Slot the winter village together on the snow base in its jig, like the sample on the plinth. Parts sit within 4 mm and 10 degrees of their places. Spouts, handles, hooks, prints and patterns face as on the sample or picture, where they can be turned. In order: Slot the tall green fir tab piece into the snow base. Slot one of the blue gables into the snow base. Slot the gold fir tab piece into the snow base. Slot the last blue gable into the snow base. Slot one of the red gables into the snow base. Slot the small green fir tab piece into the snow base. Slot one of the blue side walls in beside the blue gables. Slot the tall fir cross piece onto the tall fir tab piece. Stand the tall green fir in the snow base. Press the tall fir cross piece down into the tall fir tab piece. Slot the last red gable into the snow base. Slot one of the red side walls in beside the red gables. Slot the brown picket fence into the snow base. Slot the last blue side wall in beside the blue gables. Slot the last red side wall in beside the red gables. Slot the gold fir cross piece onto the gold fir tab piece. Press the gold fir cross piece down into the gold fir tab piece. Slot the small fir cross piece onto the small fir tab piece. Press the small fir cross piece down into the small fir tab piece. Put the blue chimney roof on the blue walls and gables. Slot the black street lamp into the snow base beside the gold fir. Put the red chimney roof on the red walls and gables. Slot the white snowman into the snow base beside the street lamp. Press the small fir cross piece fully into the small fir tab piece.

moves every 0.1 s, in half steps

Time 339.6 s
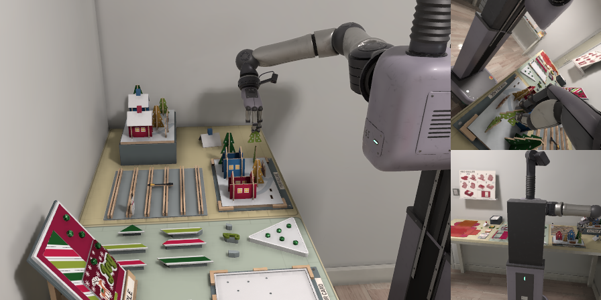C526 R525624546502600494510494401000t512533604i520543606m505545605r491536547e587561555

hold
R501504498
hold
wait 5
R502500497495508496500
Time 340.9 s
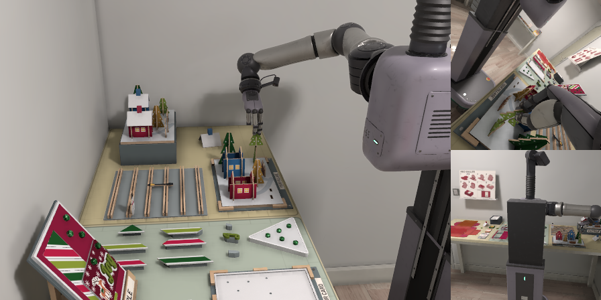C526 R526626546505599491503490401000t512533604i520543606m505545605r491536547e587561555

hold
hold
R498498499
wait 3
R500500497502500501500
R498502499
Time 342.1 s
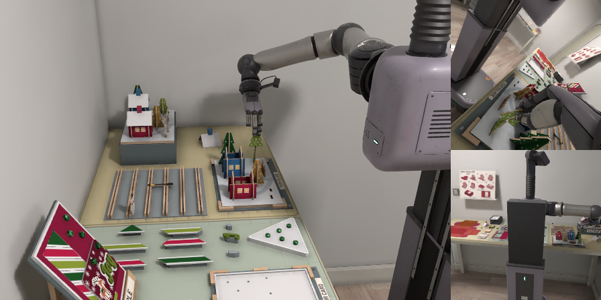C526 R525627546504600491503491400000t512533604i520543606m505545605r491536547e587561555

R500518497
R500524497
R500528497
R497530498
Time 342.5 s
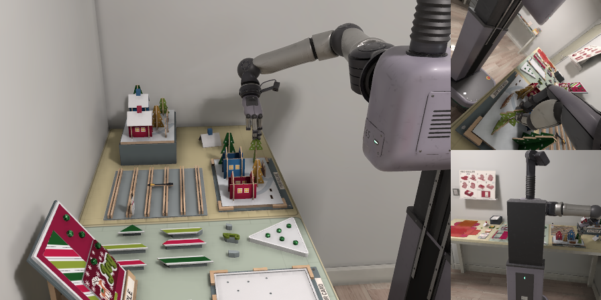C526 R525630546504600491503491400000t512533604i520543606m505545605r491536547e585562555

R498522499
Rt501510497i499494498
hold
hold
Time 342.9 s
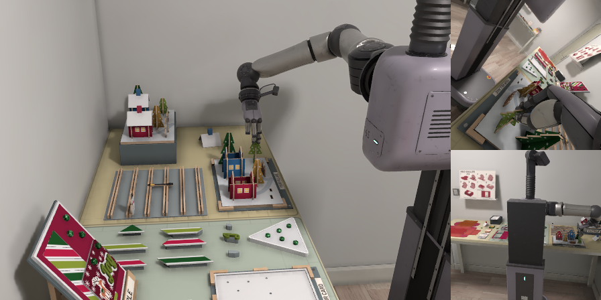C526 R525633546504600491503491400000t512532605i520543606m505544605r491536547e584562555

R500500497
hold
hold
R499500494504502501500
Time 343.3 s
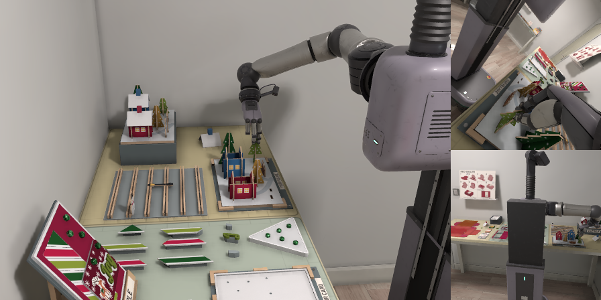C526 R525633546504600491503491400000t512532605i520542606m505544605r491536547e584562555

R499502494509504501500
R499504494
R501508496
R500514497503502500500
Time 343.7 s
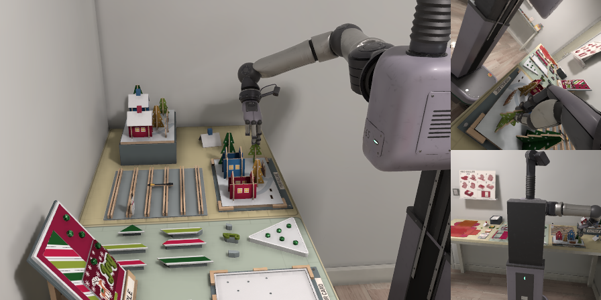C526 R525634545504600495501495400000t512532605i520542606m505544605r491536547e585562555

R498518499502502497500
R498514499
hold
R500504497500500497500
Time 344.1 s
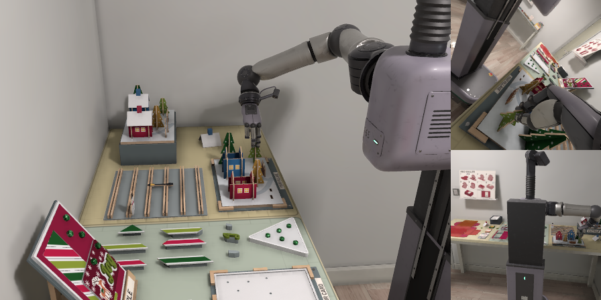C526 R525636545505600496500495400000t512532605i520542606m505544605r491536547e584562555

hold
hold
hold
R500502497t501509497i499497499m500496498
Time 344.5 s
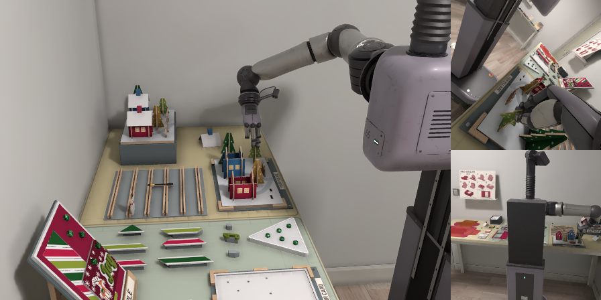C526 R525636545505600495500495400000t512532605i520542606m505544605r491536547e584562555

R500500497t500503499i500499499m500499499
Rt500499500i500501500m500501500
Rt500498500i500502500m500502500
Rt500497500i500504501m500503500
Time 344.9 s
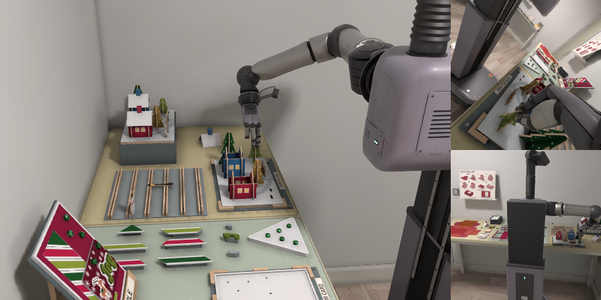C526 R525636545506600495500495400001t512531605i520542606m505547605r491536547e584562555

R501498498t500495500i501509502m500504500
R500488500t501492500i500510499m500506500r500499503
R500478500t501492500i500511500r500498505
R500468497t501497500i500508499r500498506
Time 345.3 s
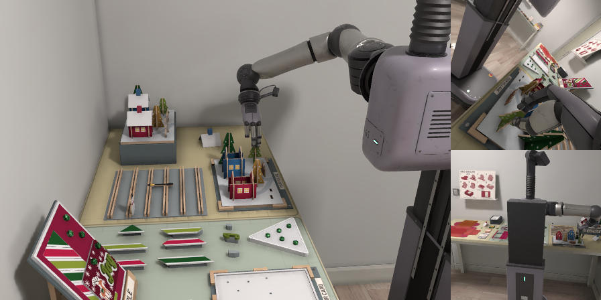C526 R525634545506600495500495400016t512524605i520552606m505552605r491534551e584562555

R501464496t500501500i500503500r500499505
R500470490
R499478484t500502500
R498490482
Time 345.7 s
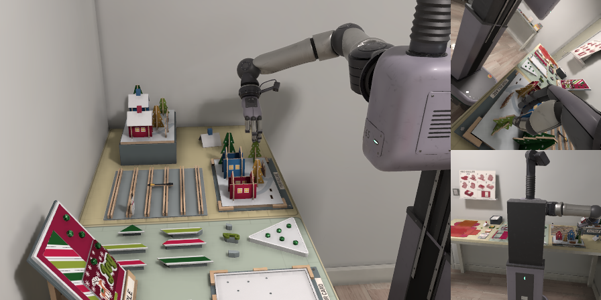C526 R525630544506600495500495400015t512525605i520553606m505553605r491534555e586562555

R497496480
Ri500499500
R500500490
hold
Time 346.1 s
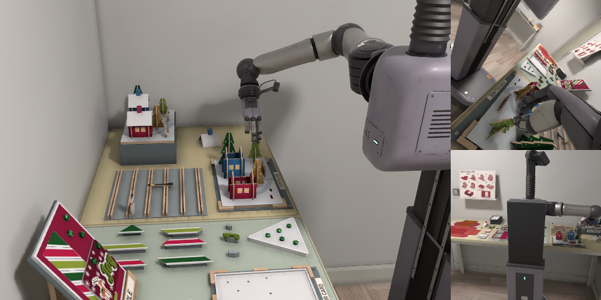C526 R525630542506600495500495400014t513526605i519553606m505553605r491534555e587562555

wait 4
R500500497
R501502496
R501506496
R501508496
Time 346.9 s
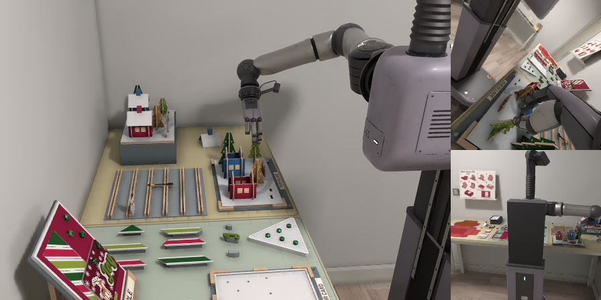C526 R525631542506600495500495400014t513526605i519552606m505553605r491534555e587562555

R500512497
R498516499
R500518500
R500520500
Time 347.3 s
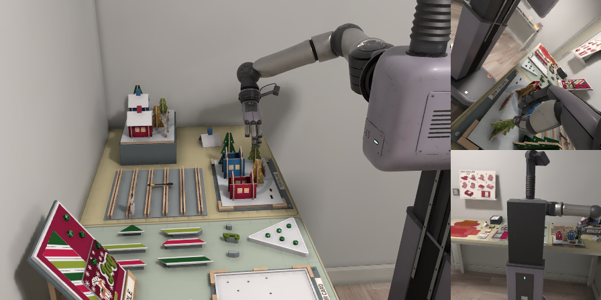C526 R525633542506600495500495400014t513526604i519552606m505553605r491534555e586562555

R500520500
R498518499
R498516499
R498512499
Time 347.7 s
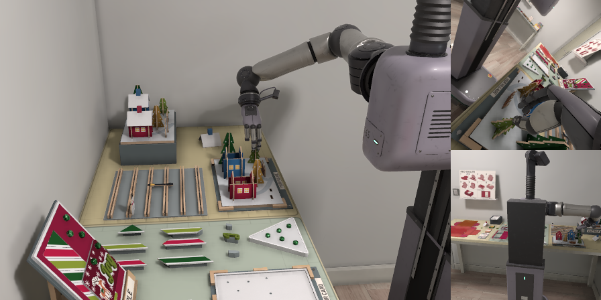C526 R525636542506600495500495400013t513527604i519552606m505553605r491534555e585562555

hold
R500508500t499498500
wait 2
Rt498496501
Rt498495502
Rt498494502
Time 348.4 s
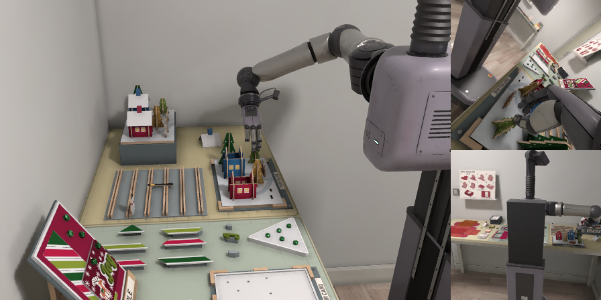C526 R525636542506600495500495400011t513528604i519552606m505553605r491534555e584563555

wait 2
R498502499t498493501
R498498499t497493501
R498496499t497492502
R500492500
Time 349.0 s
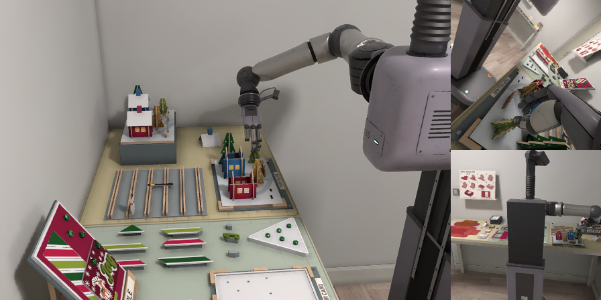C526 R525636542506600495500495400014t512526605i519552606m505553605r491534555e584563555

R498482503t498493501e501492498
R495474506t499495500
R483472520t500498500
R473476530t501504499
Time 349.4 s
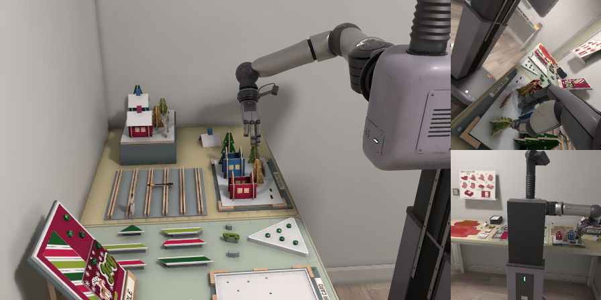C526 R524632544506600495500495400019t511521605i519552606m505553605r491534555e585562555

R474484526t502505499
R481492516
hold
hold
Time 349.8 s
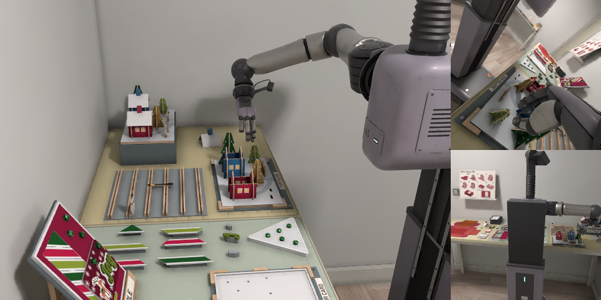C526 R521631547506600495500495400015t512525604i519552606m505553605r491534555e581562555

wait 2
Ri500502500m500499500
Rt500492502i500511502m499494495
Rt500479502i498524502m499484480
Rt500470499i495530498m500484466
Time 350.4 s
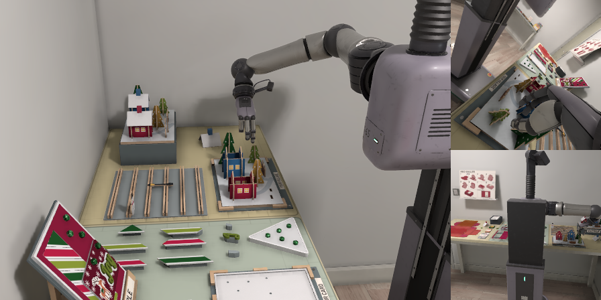C526 R521631547506600495500495400025t512517606i519565608m504544598r491534555e581562555

Rt500473497i494524496m501492466
Ri495513496
Rt500492498
Rm500501497
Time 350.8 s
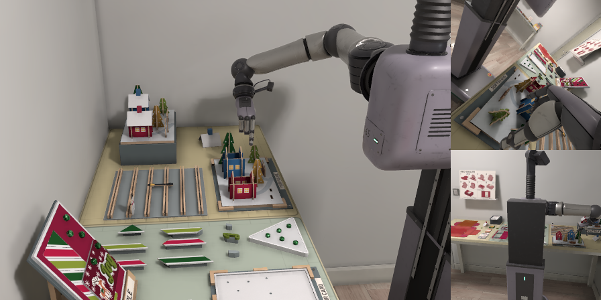C526 R521631547506600495500495400058t512491604i513588604m505536564r491534555e581562555

hold
Rm500500499
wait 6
Rt500509501i500496501
Rt500517501i500488501
Rt500515501i500488501
